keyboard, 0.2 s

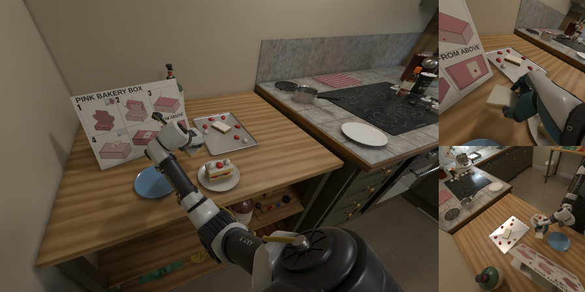R -118 497 604, -24 91 33, 64 -10 76, 25, tips 15 20 124, 15 76 126, 6 43 73, -10 40 65, -21 39 58. Base. Head -45 37. Camera 1446, 2 63 77, 100 -3 0

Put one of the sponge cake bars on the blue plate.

> a29 r4 s30 q8 x2
